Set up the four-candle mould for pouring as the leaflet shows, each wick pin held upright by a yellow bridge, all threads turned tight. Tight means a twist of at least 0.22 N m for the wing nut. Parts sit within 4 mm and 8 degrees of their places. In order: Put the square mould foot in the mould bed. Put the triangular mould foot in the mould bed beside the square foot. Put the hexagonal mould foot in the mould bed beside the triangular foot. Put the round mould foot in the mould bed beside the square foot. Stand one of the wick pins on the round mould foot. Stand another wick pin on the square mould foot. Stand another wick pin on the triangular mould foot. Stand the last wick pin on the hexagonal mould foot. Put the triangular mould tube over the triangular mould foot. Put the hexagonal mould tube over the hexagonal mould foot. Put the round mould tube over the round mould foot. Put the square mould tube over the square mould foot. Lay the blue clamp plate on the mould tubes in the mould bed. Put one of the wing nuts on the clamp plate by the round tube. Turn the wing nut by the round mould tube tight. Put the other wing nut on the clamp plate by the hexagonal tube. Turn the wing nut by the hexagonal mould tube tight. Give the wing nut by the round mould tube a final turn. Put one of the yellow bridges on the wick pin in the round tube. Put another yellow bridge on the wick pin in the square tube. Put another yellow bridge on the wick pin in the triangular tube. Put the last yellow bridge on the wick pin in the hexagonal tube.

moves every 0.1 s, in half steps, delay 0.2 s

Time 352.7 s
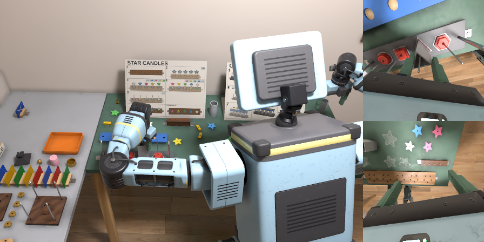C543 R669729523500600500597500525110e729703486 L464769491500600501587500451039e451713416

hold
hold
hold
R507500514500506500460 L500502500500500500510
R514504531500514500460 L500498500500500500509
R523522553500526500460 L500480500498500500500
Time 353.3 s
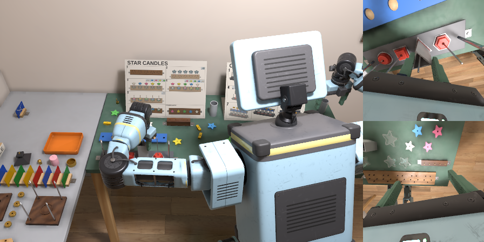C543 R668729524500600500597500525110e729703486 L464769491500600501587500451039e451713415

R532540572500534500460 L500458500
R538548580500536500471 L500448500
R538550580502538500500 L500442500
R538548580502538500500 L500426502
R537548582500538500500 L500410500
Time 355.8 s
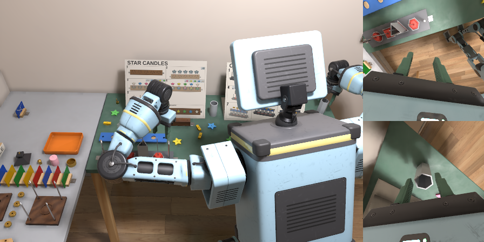C543 R696774583501600501576500435052e713713507 L485731475501600499587499451048e451706413

hold
R500500500500500500460
R500500500500500500460
R500500500500500500460
R500500500500500500490
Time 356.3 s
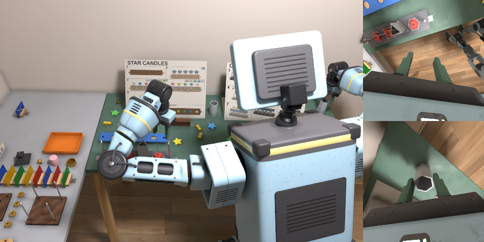C543 R696775583501600501576500435038e713713507 L485731475501600499587499451048e451706413

R500500500500500500490
R500500500500500500490
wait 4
R498474498
R494446492
R482428469
R469426444
R458434424
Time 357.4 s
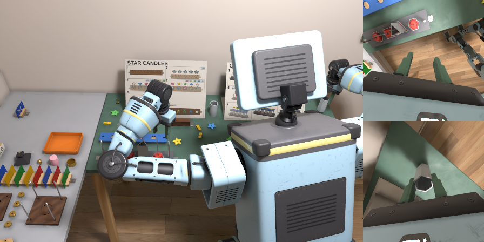C543 R696771583500600501576500435037e714712507 L485731475500600499587499451048e451706413

R451446413
R449452413
R453456417
R462466432
R473476452
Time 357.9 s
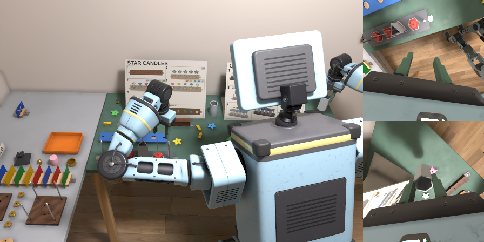C543 R685753563501600502576501435037e723708496 L485731475501600499587499451048e451706413

R485488475
hold
R500500500
hold
hold
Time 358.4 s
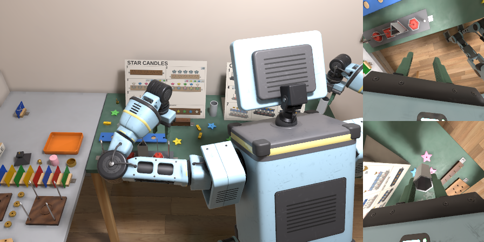C543 R678747552500600501576500435037e726707492 L485731475501600499587499451048e451706413

B500502501
B501505502
B503509504
B504512505
B504516507
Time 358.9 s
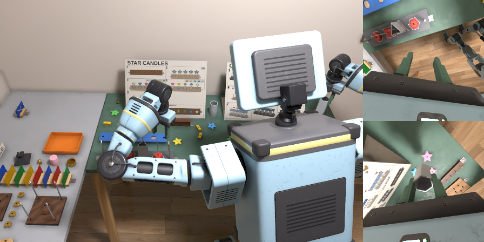C543 R677747552500600501576500435037e725707493 L484730474500600499587499451048e450706413

B504519508
B505522510
B507525511
B507528512
B508531513
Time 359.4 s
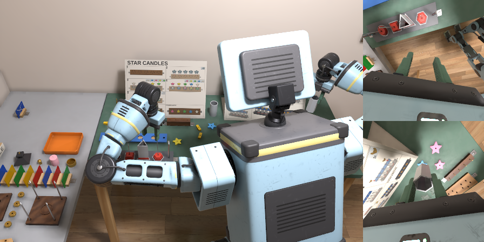C543 R664747554500600501578500437037e713707496 L473730471500600499588499453048e441706408

B508533515
B508534516
B509536516
B510538516
B510539517
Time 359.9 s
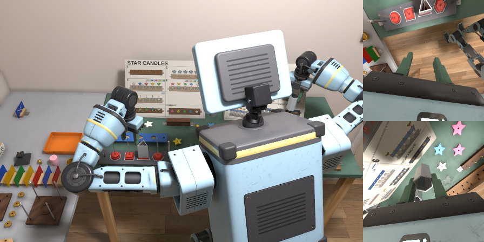C543 R639747557500600501581500441037e691707501 L453731464501600499591499458048e424706400

B509539517
B509539517
B510539517
B510539517
B509538517
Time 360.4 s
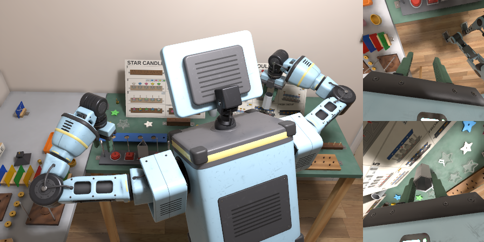C543 R609747558500600501584500446037e664707506 L429731454501600499593499464048e404706388

B509537516
B509536516
B509534515
B508532514
B507529513
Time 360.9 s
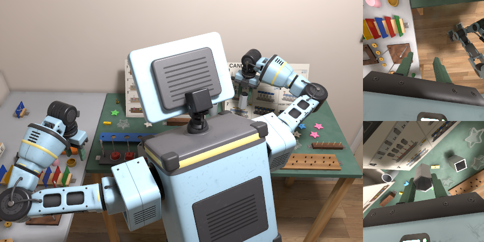C543 R579747558500600501587500452037e637707509 L405731442501600500595499470048e385706375

B507527512
B506524511
B505522509
B505518508
B504515506
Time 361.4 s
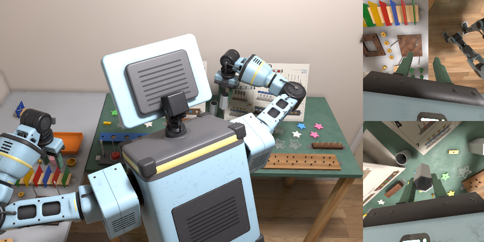C543 R556747557500600501590500456037e617707511 L388731433501600500597499474048e371706364

B503511505
B502508503
B501504502
hold
R502500500
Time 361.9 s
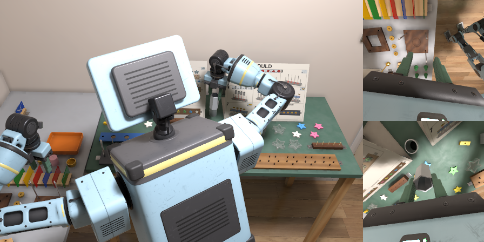C543 R545747555500600501591500458037e607707511 L380731428501600500597499476048e364706359

hold
hold
hold
R487490487
R470482470
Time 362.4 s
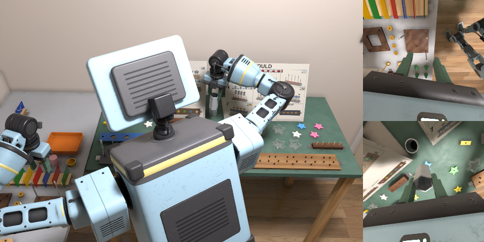C543 R545747555500600501591500458037e607707511 L380731428501600500597499476048e364706359

R447480449500502500500
R430486434
R422488426500504500500
R420488423498504500500
R420488423e448482533
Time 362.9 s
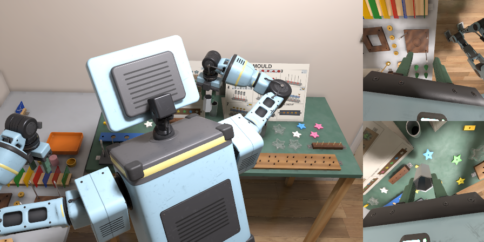C543 R534744545500600501590501457037e603706514 L380731428501600499597499476048e364706359

R420488423498502500500e440476535
R420486425
R420488425500502500500
R420488423500504500500
R420488423
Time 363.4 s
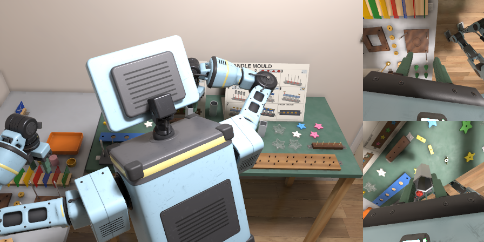C543 R515741527500600500589500455037e588702523 L380731428501600499597499476048e364706359

R420488423498502502500e403472519
R420488425500504502500
R422488428
R428490434500502500500
R447502451498502500500
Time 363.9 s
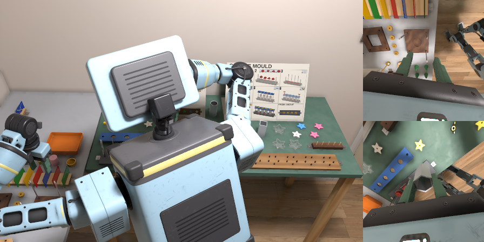C543 R491737504500600500588500452037e562695529 L380731428501600499597499476048e364706359

R470512470
R487512487
hold
hold
hold
